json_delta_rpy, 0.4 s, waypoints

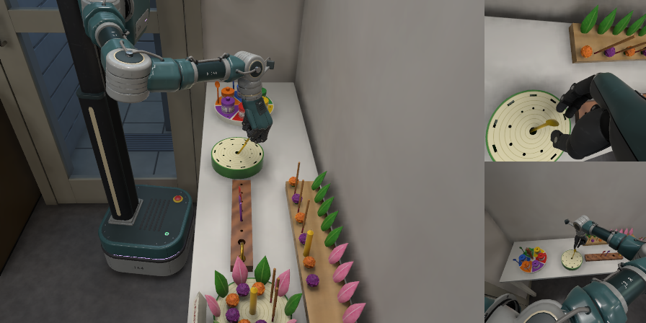R 496 -259 145, -38 24 -89, 76 -47 -45, 25, tips 15 26 124, 24 66 125, 6 66 125, -10 41 66, -22 39 60. Base. Camera 560 -1229 841, -7 76 -64, 99 10 2

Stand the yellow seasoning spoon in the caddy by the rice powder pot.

{"arm": {"position": {"x": -3.2, "y": 3.3, "z": -24.8}, "rotation": {"roll": 1.5, "pitch": 0.2, "yaw": 2.7}, "grip": 0.14, "thumb": {"thumb_x": 0.1, "thumb_y": 5.4, "thumb_z": 0.0}, "index": {"index_x": 0.0, "index_y": -8.2, "index_z": 0.0}, "middle": {"middle_x": 0.0, "middle_y": -6.4, "middle_z": 0.0}, "ring": {"ring_x": -0.1, "ring_y": -0.4, "ring_z": 0.4}, "little": {"little_x": 0.2, "little_y": 0.0, "little_z": 0.1}}}
